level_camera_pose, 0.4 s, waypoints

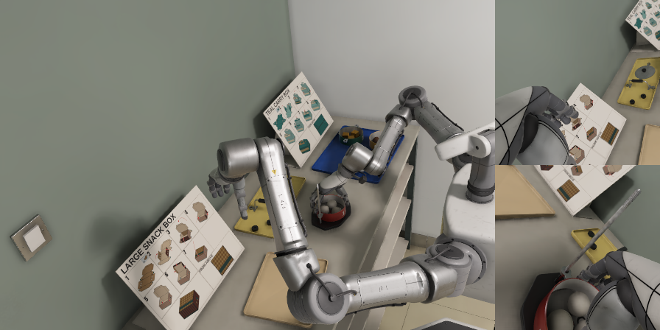R 143 1147 1320, 0 100 0, -100 0 -4, 104, tips 9 -10 133, 25 113 135, 7 114 135, -11 113 131. L -149 744 921, 0 100 1, 52 0 -85, 104, tips 9 10 133, 25 -112 135, 6 -113 135, -11 -113 131. Base. Camera 1995, -9 56 82, 99 15 0
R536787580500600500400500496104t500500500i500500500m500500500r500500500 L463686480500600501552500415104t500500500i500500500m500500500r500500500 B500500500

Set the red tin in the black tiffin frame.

Rt500499500i500502500m500501499 L463686480500600500552500415104
